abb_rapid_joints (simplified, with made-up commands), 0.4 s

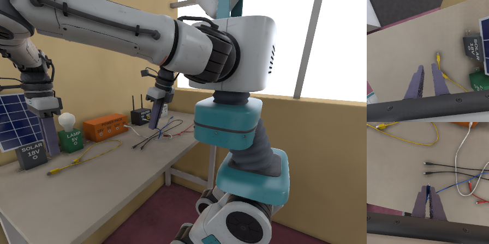R joints 105 -1 -102 115 -98 79 112, 335 63 123, 31 2 -95, 9 -100 0, 9. L joints 111 56 -122 91 -79 75 110, 491 365 104, 0 0 -100, 99 -16 0, 21. Torso joints 298. Base. Camera -94 585 352, 46 -84 -30, -87 -48 2
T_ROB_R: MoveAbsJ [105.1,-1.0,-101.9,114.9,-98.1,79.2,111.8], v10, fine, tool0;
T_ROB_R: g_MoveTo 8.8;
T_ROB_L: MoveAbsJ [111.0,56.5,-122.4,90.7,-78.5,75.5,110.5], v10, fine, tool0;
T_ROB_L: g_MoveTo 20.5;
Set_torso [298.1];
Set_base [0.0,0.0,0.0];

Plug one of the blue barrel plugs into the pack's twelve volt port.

T_ROB_R: MoveAbsJ [103.1,2.5,-104.6,110.1,-100.1,76.9,105.2], v150, fine, tool0;
T_ROB_R: g_MoveTo 0.0;
